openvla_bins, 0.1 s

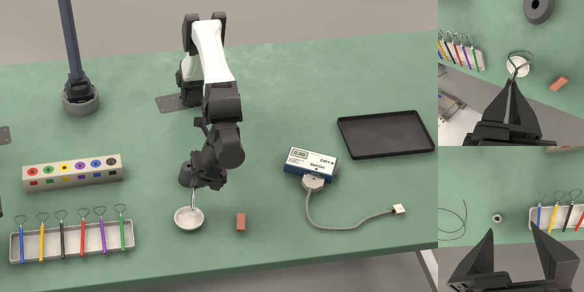R -536 136 1601, -2 70 71, 95 -20 23, 75. L -57 87 1681, -35 81 47, 93 24 29, 7. Camera 1371, 3 -70 -71

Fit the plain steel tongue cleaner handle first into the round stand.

128 128 128 128 128 128 255 129 125 127 135 115 127 0
